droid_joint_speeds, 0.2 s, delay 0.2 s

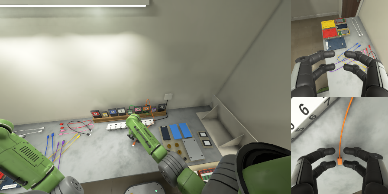R joints -30 -13 65 40 37 -113 -167, 450 12 28, 0 0 -100, -59 -81 0, 18, tips 19 -17 131, 18 17 131, -18 16 131, -18 -17 131. L joints 45 -19 74 83 115 127 -116, 357 592 328, 16 62 -77, 97 -26 0, 20, tips 18 18 131, 18 -18 130, -18 -18 130, -18 18 130. Torso joints 805. Base. Camera 114 -11 806, 71 -11 -69, -15 -99 0

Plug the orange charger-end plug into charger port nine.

[0.00, 0.09, -0.17, -0.05, -0.08, 0.15, -0.08, 0.86, 0.000, 0.000, 0.000, 0.000, 0.000, 0.000, 0.000, 0.000, 0.000, 0.000, 0.000, 0.000, 0.00, 0.00, 0.00, 0.00, 0.00, 0.00, 0.00, 0.84, 0.000, 0.000, 0.000, 0.000, 0.000, 0.000, 0.000, 0.000, 0.000, 0.000, 0.000, 0.000, 0.000, 0.000, 0.000, 0.00]
